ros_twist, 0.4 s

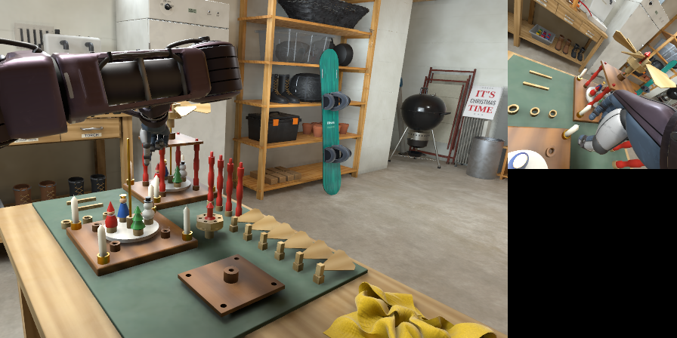R 563 -34 183, -4 5 -100, 88 47 -1, 18, tips 13 18 104, 13 61 106, 5 37 62, -8 34 56, -18 32 50. Base. Camera -209 -584 422, 91 32 -26, 34 -94 6

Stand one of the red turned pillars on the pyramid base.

twist: {linear: {x: 0.126, y: -0.166, z: 0.019}, angular: {x: 0.26, y: 0.09, z: -0.66}}
gripper: {position: 0.018}
thumb: {thumb_x: 0.000, thumb_y: 0.000, thumb_z: 0.000}
index: {index_x: 0.000, index_y: 0.000, index_z: 0.000}
middle: {middle_x: 0.000, middle_y: 0.000, middle_z: 0.000}
ring: {ring_x: 0.000, ring_y: 0.000, ring_z: 0.000}
little: {little_x: 0.000, little_y: 0.000, little_z: 0.000}
cmd_vel: {linear: {x: 0.000, y: 0.000}, angular: {z: 0.000}}
